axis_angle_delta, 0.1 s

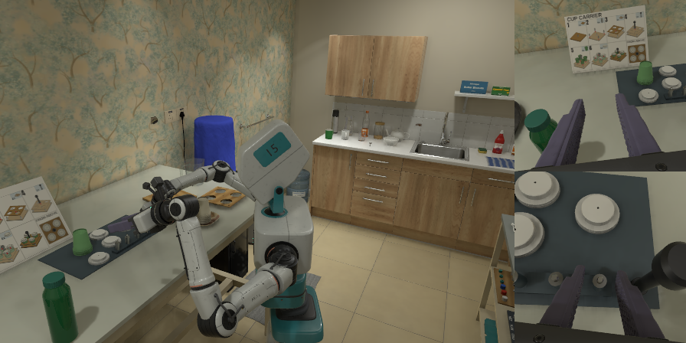R 634 -221 1120, 48 -31 -82, -55 -84 0, 42. L 539 292 1400, 83 -38 -41, -42 -91 0, 42. Base. Camera 141 1255 1920, 0 -94 -34, -100 0 2

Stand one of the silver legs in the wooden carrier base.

right position: 0.0 0.0 -1.3; rotation: 0.32 -0.33 0.89 0.1
left position: 0.0 0.0 0.0
base: 0.0 0.0 0.0
